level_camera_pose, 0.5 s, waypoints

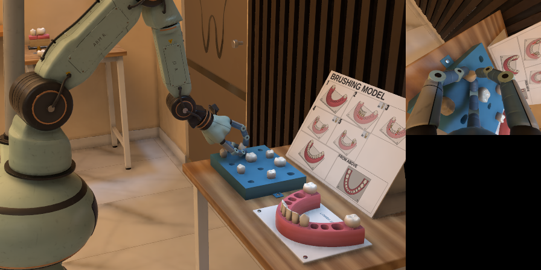R 109 601 1440, 71 64 28, 62 -38 -69, 16, tips 0 -18 145, 11 6 143, -15 10 145. Base. Camera 658, -1 36 93, 100 2 0
R527650610571564528562462431016t500500500i500500500m500500500 B500500500

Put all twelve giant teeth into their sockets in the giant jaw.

R527643610571564528562462432002t500507498i497498499m506493497
